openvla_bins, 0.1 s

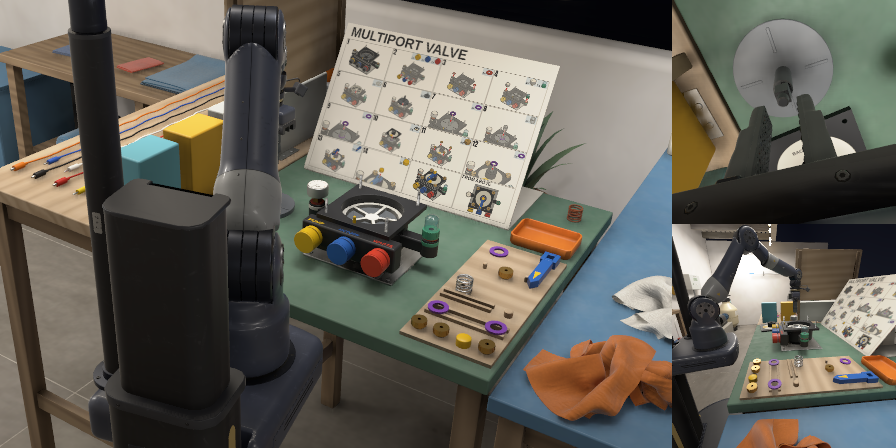R -145 -140 1816, -4 88 48, 84 29 -46, 24. Base. Camera 870, 4 -88 -48

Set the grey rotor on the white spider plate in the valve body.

128 134 132 128 128 128 55 128 128 128
